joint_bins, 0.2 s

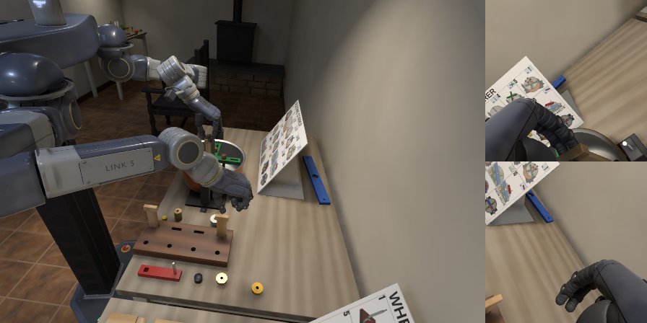R joints 76 97 -95 111 83 -47 19, 471 -269 242, 0 0 -100, 94 34 0, 25, tips 15 27 125, 24 67 126, 7 66 126, -9 41 66, -21 39 59. L joints 26 77 -76 123 48 -101 74, 402 37 267, 0 0 -100, -98 18 0, 8, tips 15 -34 125, 24 -56 126, 6 -57 126, -10 -42 56, -22 -41 51. Torso joints 631. Base. Camera 441 -714 696, 9 81 -57, 100 -7 7

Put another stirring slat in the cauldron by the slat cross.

128 128 128 128 128 128 128 65 128 128 128 128 128 128 128 128 128 128 128 128 128 128 128 130 125 116 128 120 131 138 0 128 128 128 128 128 128 128 128 128 128 128 128 128 128 128 128 128 128 128
